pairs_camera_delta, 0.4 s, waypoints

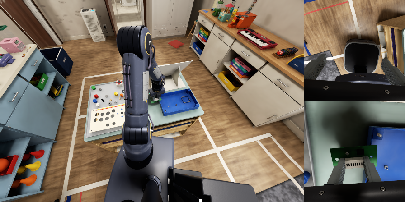R 33 -16 809, -1 55 84, 93 -31 21, 35. L -467 332 234, 0 55 83, 12 -83 55, 110. Base. Head -83 57. Camera 755, 0 -55 -83

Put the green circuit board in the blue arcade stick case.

R: position x=+147 y=+15 z=-10 rotation rx=-0.2 ry=+4.7 rz=+6.5 grip=-34 | L: position x=+0 y=+0 z=+0 rotation rx=+0.0 ry=-0.1 rz=+0.0 | base forward=+0 left=+0 turn_left=+0.0 | head pan=+0.1 tilt=+0.0
